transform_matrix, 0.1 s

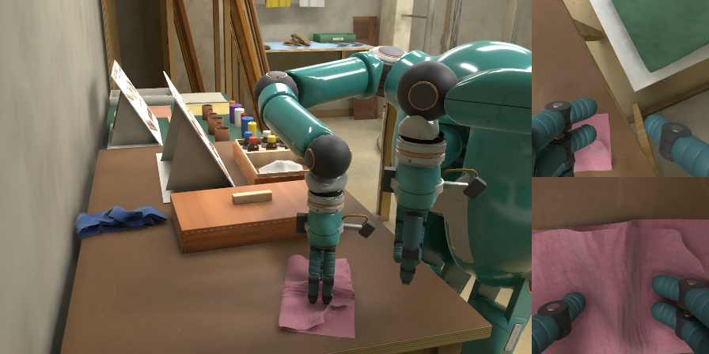R 456 71 17, 2 0 -100, 60 80 1, 51, tips 0 -36 145, 12 32 146, -12 32 147. L 451 257 153, 1 0 -100, 71 70 1, 36, tips 0 27 145, 12 -26 147, -12 -26 146. Base. Camera 928 692 502, -47 -81 -34, -86 50 0
right matrix: -0.799 0.601 0.020 0.456 0.601 0.799 0.003 0.071 -0.014 0.014 -1.000 0.017; gripper: 0.051; thumb: 0.000 -0.036 0.145; index: 0.012 0.032 0.146; middle: -0.012 0.032 0.147
left matrix: -0.702 0.713 0.007 0.451 0.713 0.702 0.000 0.257 -0.005 0.005 -1.000 0.153; gripper: 0.036; thumb: 0.000 0.027 0.145; index: 0.012 -0.026 0.147; middle: -0.012 -0.026 0.146
base: 0.000 0.000 0.000

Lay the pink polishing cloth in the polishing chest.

right matrix: -0.799 0.601 0.021 0.456 0.602 0.799 0.005 0.071 -0.013 0.017 -1.000 0.014; gripper: 0.043; thumb: 0.000 -0.032 0.145; index: 0.012 0.028 0.146; middle: -0.012 0.027 0.147
left matrix: -0.701 0.713 0.007 0.451 0.713 0.702 0.000 0.257 -0.005 0.005 -1.000 0.152; index: 0.012 -0.027 0.147; middle: -0.012 -0.027 0.146
